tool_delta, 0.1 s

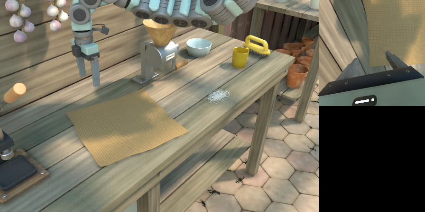R -258 604 1063, 1 100 -1, 65 -1 -76, 90. Base. Camera 740, 0 57 82, 100 0 0

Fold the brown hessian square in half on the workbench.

R466485524501500509464 B500500500
